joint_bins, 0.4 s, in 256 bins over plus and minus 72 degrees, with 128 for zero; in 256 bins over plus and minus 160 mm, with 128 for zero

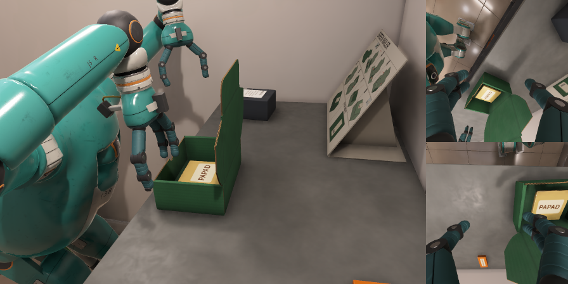R joints 143 96 -69 132 123 -101 -10, 354 -242 1011, 13 -1 -99, 14 99 1, 93, tips 0 -57 146, 12 53 147, -12 54 147. L joints 141 92 -58 128 130 -97 -81, 344 183 1054, 15 -20 -97, 93 36 7, 98, tips 0 58 146, 12 -57 147, -12 -57 147. Torso joints 329. Base. Camera 516 -778 1321, -10 89 -44, 99 8 -7

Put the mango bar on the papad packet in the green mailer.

115 140 126 112 108 131 95 151 128 135 128 128 123 128 128 123 128 128 128 128 128 128 128 128 199 128 128 128 128 128 128 128 128 128 128 128 128 128
